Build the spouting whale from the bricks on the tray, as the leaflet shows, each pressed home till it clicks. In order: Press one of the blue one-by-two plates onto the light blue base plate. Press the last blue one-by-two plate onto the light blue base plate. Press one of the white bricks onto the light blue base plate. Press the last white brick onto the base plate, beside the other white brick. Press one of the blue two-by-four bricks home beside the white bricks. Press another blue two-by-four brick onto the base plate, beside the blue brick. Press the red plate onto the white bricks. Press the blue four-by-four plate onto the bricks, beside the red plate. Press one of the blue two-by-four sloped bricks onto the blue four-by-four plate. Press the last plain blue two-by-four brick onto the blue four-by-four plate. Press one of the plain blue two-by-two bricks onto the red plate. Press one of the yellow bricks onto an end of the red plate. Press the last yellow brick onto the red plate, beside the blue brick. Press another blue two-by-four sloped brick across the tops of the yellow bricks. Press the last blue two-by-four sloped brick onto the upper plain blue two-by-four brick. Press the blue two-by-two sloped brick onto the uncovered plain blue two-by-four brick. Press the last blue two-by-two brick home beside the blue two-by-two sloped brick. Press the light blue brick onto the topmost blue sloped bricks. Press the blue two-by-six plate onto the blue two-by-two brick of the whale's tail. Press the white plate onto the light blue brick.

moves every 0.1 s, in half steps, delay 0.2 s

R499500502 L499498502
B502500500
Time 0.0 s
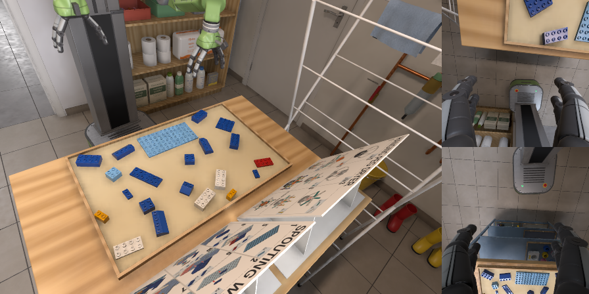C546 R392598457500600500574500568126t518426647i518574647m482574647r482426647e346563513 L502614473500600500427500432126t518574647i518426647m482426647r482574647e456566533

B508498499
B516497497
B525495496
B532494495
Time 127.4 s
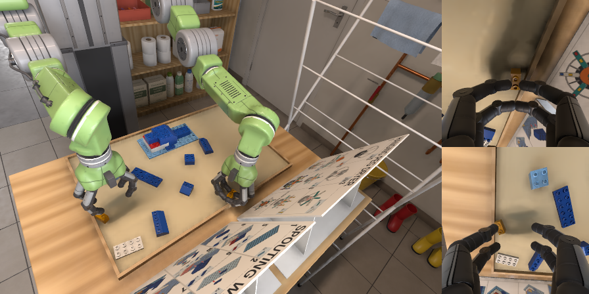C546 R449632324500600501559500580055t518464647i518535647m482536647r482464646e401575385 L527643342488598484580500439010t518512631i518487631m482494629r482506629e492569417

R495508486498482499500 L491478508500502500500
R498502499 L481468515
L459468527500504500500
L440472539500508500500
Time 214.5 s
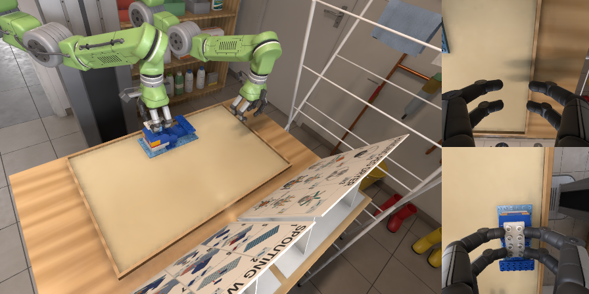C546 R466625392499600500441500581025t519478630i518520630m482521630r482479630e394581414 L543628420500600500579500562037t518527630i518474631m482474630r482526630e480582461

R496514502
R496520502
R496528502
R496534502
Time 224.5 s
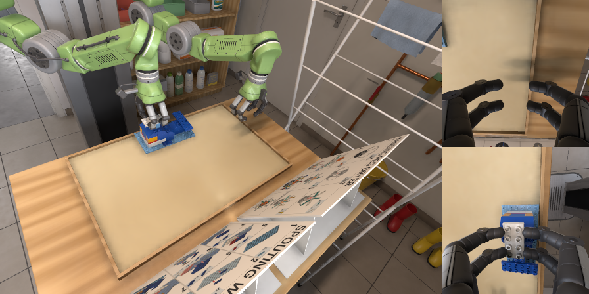C546 R463625395504600494442507581024t519477630i518518628m482519629r482478631e391587416 L543627420500600500579500562037t518527630i518474631m482474630r482526630e480582461

hold
hold
R497500500
R500500500
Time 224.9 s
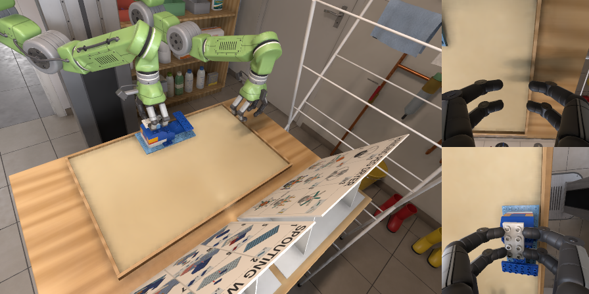C546 R464625394504600494442507581024t519477630i518518628m482519628r482478631e390588416 L543628420500600500579500562037t518527630i518474631m482474630r482526630e480582461

R500500503t500507497r500517490
R499500504
hold
R496500502
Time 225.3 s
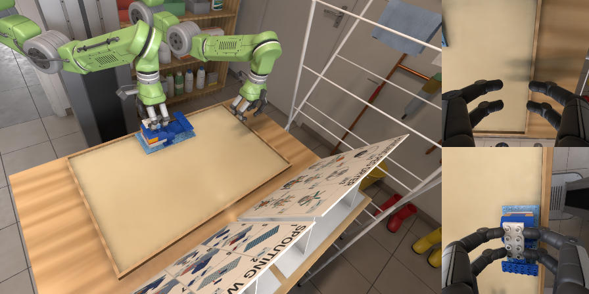C546 R464625394504600494442507581024t519477630i518518629m482519628r482478631e391588416 L543628420500600500579500562037t518527630i518474631m482474630r482526630e480582461

R494500501
R496504499
R498510499
R498518499
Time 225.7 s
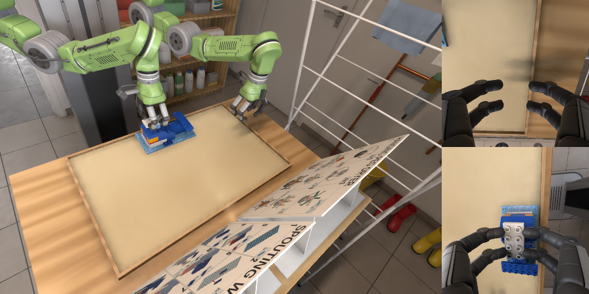C546 R464625395504600494442507581024t519477630i518518629m482519628r482478631e390588416 L543628420500600500579500562037t518527630i518474631m482474630r482526630e480582461

R498526499
R498532499
R497532498t500506498r500514495e494508501
R497532498
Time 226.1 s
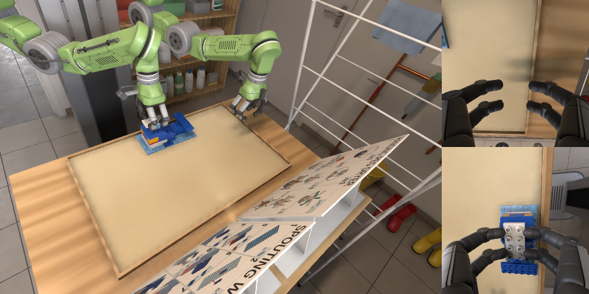C546 R464627395505600494442508581025t519479629i518520628m482521628r482480628e390589416 L542627420500600500579500562037t518527630i518474631m482474630r482526630e480582461

R497528498
R497514498
R497498498
R498496496
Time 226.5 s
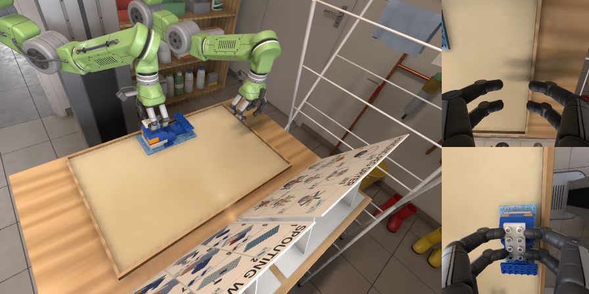C546 R464627395505600493442508581025t519478628i518520628m482521628r482479628e390588416 L542627420500600500579500562037t518527630i518474631m482474630r482526630e480582461

hold
hold
hold
hold
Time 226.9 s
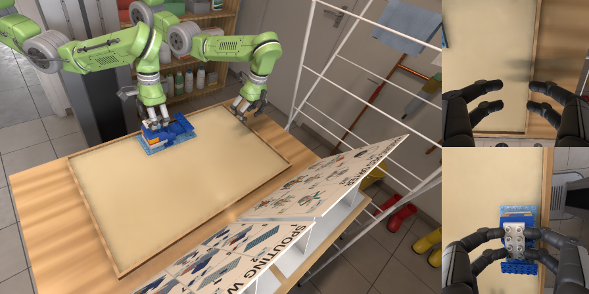C546 R464626394504600494442507581025t519478630i518519629m482520628r482479630e390587416 L543628419500600500579500562037t518527630i518474631m482474630r482526630e480582461

hold
Rt500506497i500490496m500490496r500512494
Rt500502499i500496499m500496499r500505498
Rt500499500i500500501m500500501r500500501
Ri500501500m500501500r500499500
R497502500500500500500t500498500i500502499m500501499r500498500
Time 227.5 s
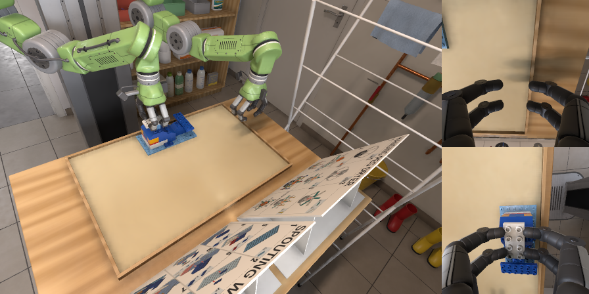C546 R464626395504600494442507581026t519477630i518520629m482520629r482479630e390587416 L543628420500600500579500562037t518527630i518474631m482474630r482526630e480582461

Rt500497500i500502499m500502499r500497500
Rt500494501i500506500m500505500r500494500
Rt500491503i500511504m500513504r500488503
Rt500489508i500515511m500516512r500484510
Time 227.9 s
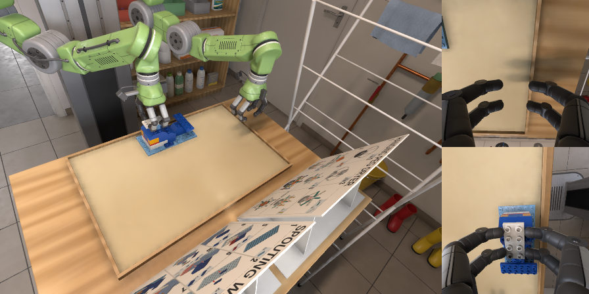C546 R464627395504600494442507581031t519475630i518522629m482523629r482476630e390588416 L543628420500600500579500562037t518527630i518474631m482474630r482526630e480582461

Rt500485515i500517516m500518516r500484515
Rt500488513i500513512m500512512r500489512
Ri500508506m500506506r500494506
Ri500503502m500502502r500498502
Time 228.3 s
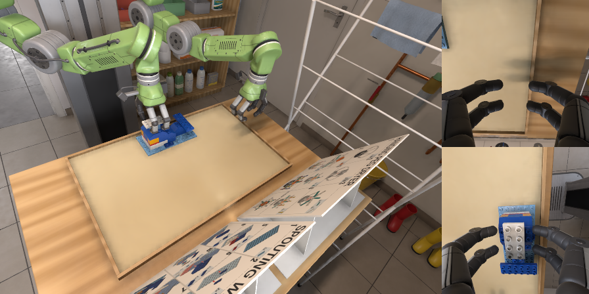C546 R464627395504600494442507581065t519459642i518541643m482542643r482458643e390588416 L543628420500600500579500562037t518527630i518474631m482474630r482526630e480582461

hold
Rt499499500
hold
hold
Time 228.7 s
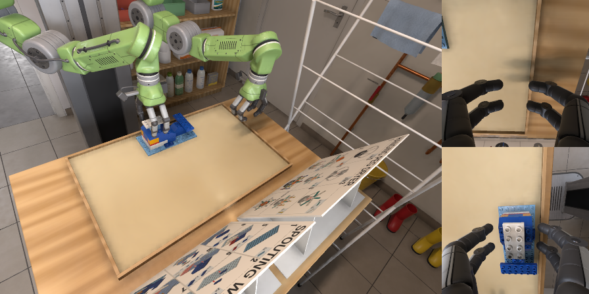C546 R464627395504600494442507581075t518454647i518546646m482546646r482454646e390588416 L543628420500600500579500562037t518527630i518474631m482474630r482526630e480582461

hold
R497494500
R497468500
R498442499e514476495
R503452492506500505500e530476488
R512478484511500509500
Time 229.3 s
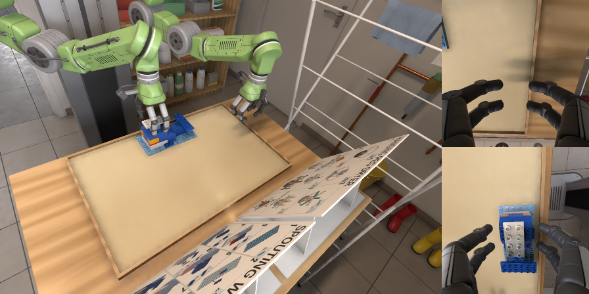C546 R464622394504600494442507581075t518454647i518546646m482546646r482454646e391585416 L543628420500600500579500562037t518527630i518474631m482474630r482526630e480582461

R517494478508500506500
R517498475
R517498475
R514498478
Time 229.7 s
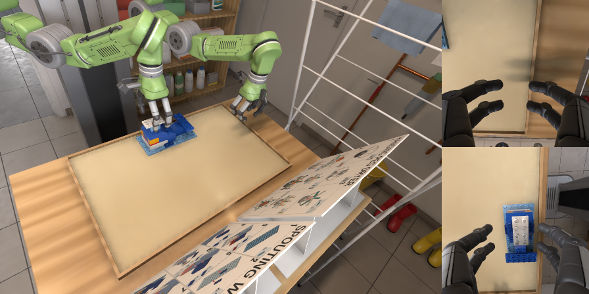C546 R467618391499600499442500581075t518454647i518546646m482546646r482454646e398581412 L543628420500600500579500562037t518527630i518474631m482474630r482526630e480582461

R508498486
hold
hold
hold
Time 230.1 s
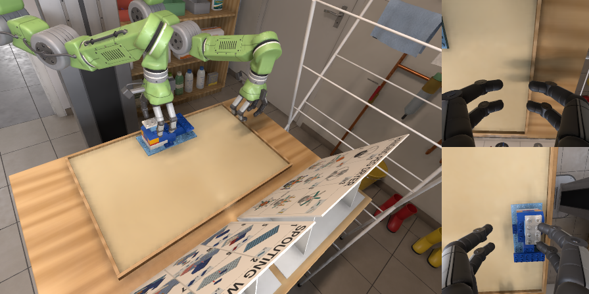C546 R470617387500600499442500581075t518454647i518546646m482546646r482454646e401580411 L543628420500600500579500562037t518527630i518474631m482474630r482526630e480582461

hold
R499506494
R503514490
R502528491
R498538496
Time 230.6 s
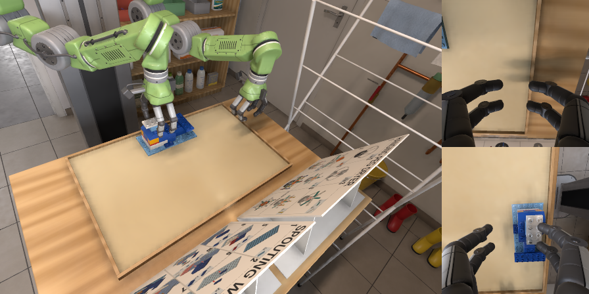C546 R470618386500600499442500581075t518454647i518546646m482546646r482454646e402582410 L543628420500600500579500562037t518527630i518474631m482474630r482526630e480582461

R494540501e494522501
R492546504i500501501e490522503
R492546501i500501502m500500502e489528504
R494542501i500502503m500501503e488530506
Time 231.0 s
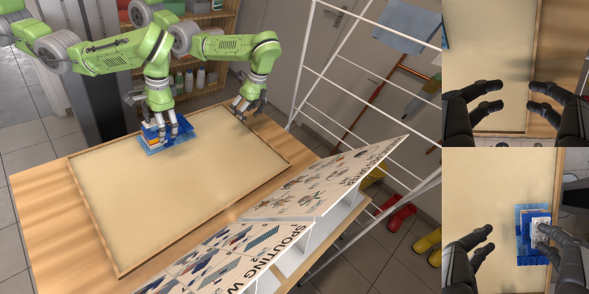C546 R471621385500600501442499581074t518454647i518545645m482546645r482454646e402582409 L542627420500600500579500562037t518527630i518474631m482474630r482526630e480582461

R494522501i500503504
R496502502i500503504m500501504
R496490502i500504503m500502503
R495482504494500495500
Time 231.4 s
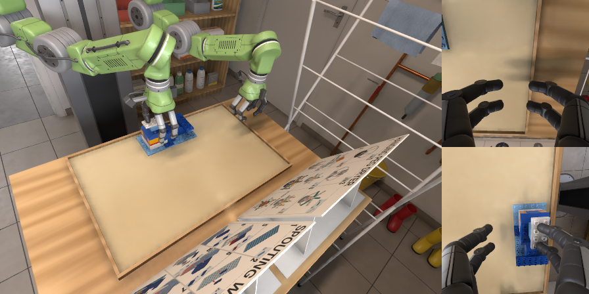C546 R471621385498600503442497581074t518454647i518544646m482545646r482454646e403581409 L543628420500600500579500562037t518527630i518474631m482474630r482526630e480582461

R495484504
R496490502i500500499m500500499
Ri500499499m500499499
Ri500499499m500499499
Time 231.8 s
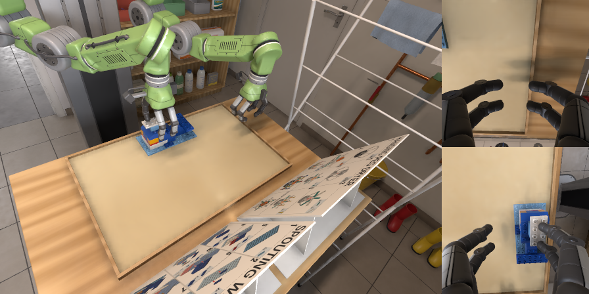C546 R470619386500600500442500581077t518454647i518548648m482547648r482454646e402580410 L543628420500600500579500562037t518527630i518474631m482474630r482526630e480582461

Ri500499499
Rm500500499
hold
hold
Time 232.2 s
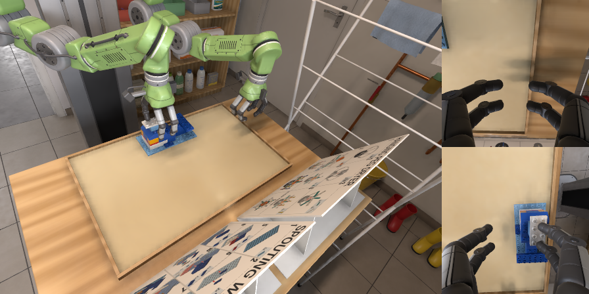C546 R471618385500600500442500581075t518454647i518546647m482546647r482454646e402580410 L543628420500600500579500562037t518527630i518474631m482474630r482526630e480582461

R497498500
hold
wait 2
R487498490500502500500
R474496478500504500500
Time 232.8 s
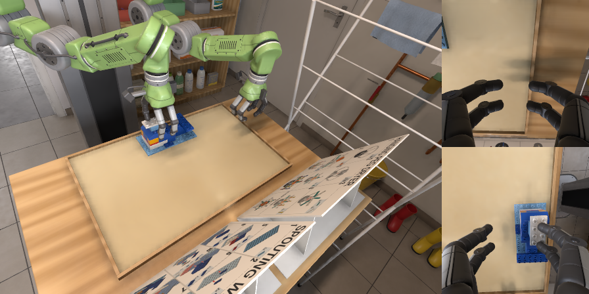C546 R471618385500600500442500581075t518454647i518546647m482546646r482454646e402580410 L543628420500600500579500562037t518527630i518474631m482474630r482526630e480582461

R456496456500508500500
R438494437500510500500
R423494420500514500500e465504486
R413492410500516500500e468506483
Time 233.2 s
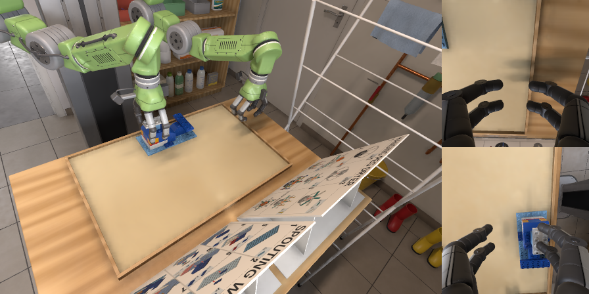C546 R462617376500600500446500584075t518454647i518546647m482546646r482454646e396580409 L543628420500600500579500562037t518527630i518474631m482474630r482526630e480582461

R409494405499516502500e472504481
R409492405499516502500
R409492405499516502500
R409492408499516502500
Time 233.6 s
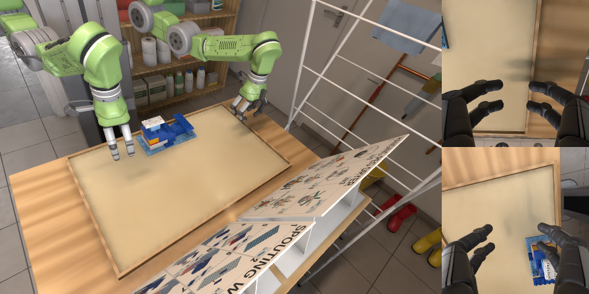C546 R444616356501600500457500590075t518454647i518546647m482546646r482454646e390581405 L543628420500600500579500562037t518527630i518474631m482474630r482526630e480582461

R417494414499514502500
R430494426499512502500e496502466 Le501498498
R451494449499508502500
R469496468499506502500
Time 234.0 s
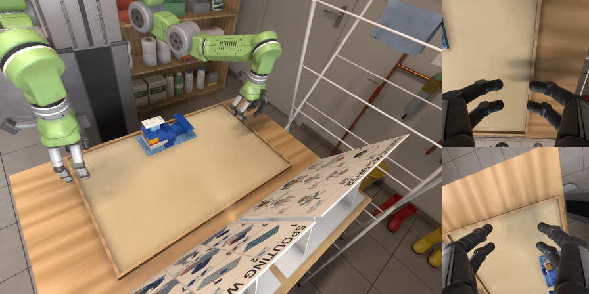C546 R426615338500600501466500594075t518454647i518546647m482546646r482454646e387579399 L543627419500600500579500562037t518527630i518474631m482474630r482526630e480582461

R485496486
R494498498
hold
hold
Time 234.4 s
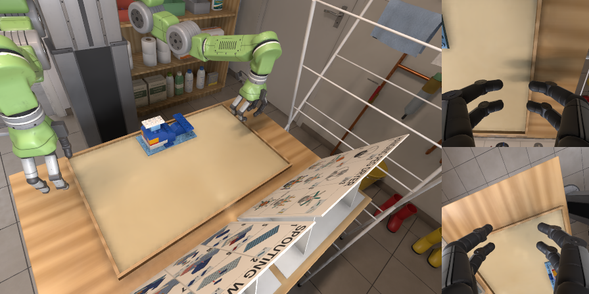C546 R422614334500600500469500595075t518454647i518546647m482546646r482454646e387579396 L543628419500600500579500562037t518527630i518474631m482474630r482526630e480582461

hold
hold
hold
hold
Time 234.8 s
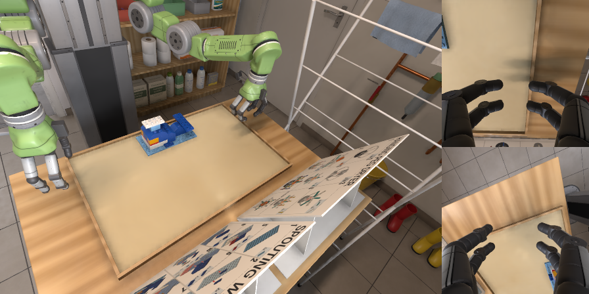C546 R422614334500600500469500595075t518454647i518546647m482546646r482454646e387579396 L543628419500600500579500562037t518527630i518474631m482474630r482526630e480582461

hold
hold
hold
hold
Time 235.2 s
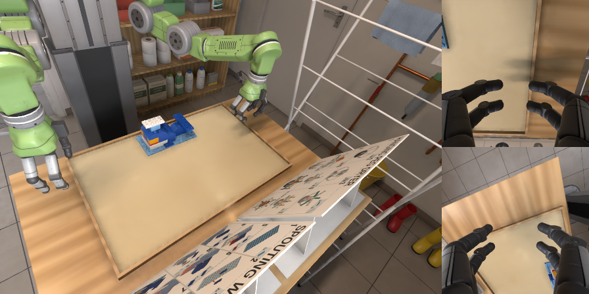C546 R422614334500600500469500595075t518454647i518546647m482546646r482454646e387579396 L543628419500600500579500562037t518527630i518474631m482474630r482526630e480582461

done
